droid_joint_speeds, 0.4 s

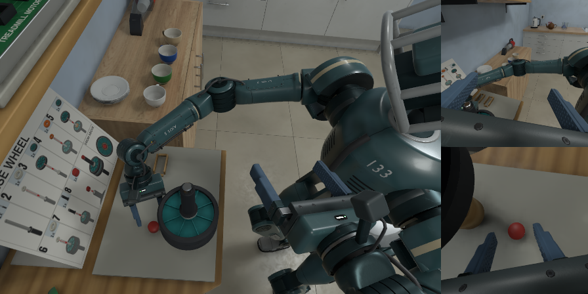R joints 76 20 -80 52 -75 75 -70, 594 -71 869, -6 50 -86, 99 12 0, 57. L joints 66 40 -17 122 -65 70 -19, 341 71 1266, 6 -97 -22, -97 -1 -24, 110. Torso joints 363. Base. Camera 527 253 1625, -20 -56 -80, -97 24 7

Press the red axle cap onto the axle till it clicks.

[-0.12, -0.09, -0.03, -0.13, -0.03, -0.12, -0.09, 0.48, 0.00, 0.00, 0.00, 0.00, 0.00, 0.00, 0.00, 0.00, 0.000, 0.000, 0.000, 0.000]
